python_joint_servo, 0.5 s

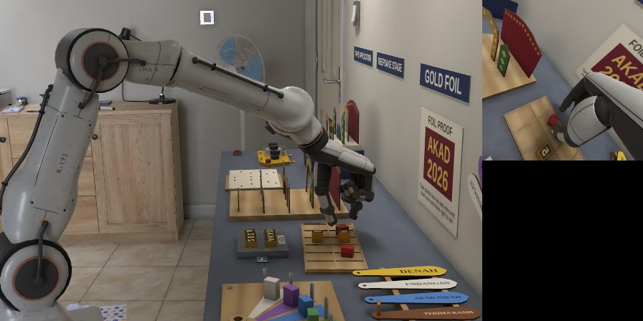R joints -10 16 97 -14 31 1, 725 133 860, 5 1 -100, 99 10 5, 19, tips 21 38 177, 22 94 178, 9 61 106, -14 57 94, -30 55 85. Torso joints 320. Base. Camera 86 -990 1298, 33 92 -23, 94 -34 -3
arm.servo_j([-0.183, 0.281, 1.694, -0.249, 0.543, 0.020])
arm.gripper.move(0.019)
arm.move_thumb(0.021, 0.038, 0.177)
arm.move_index(0.022, 0.094, 0.178)
arm.move_middle(0.009, 0.061, 0.106)
arm.move_ring(-0.014, 0.057, 0.094)
arm.move_little(-0.030, 0.055, 0.085)
torso.move(0.320)
base.move(0.000, 0.000, 0.000)

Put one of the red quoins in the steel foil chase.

arm.servo_j([-0.200, 0.301, 1.711, -0.316, 0.503, 0.142])
arm.gripper.move(0.014)
arm.move_thumb(0.021, 0.042, 0.176)
arm.move_index(0.021, 0.092, 0.178)
arm.move_middle(0.009, 0.062, 0.106)
arm.move_ring(-0.014, 0.057, 0.093)
arm.move_little(-0.029, 0.056, 0.085)
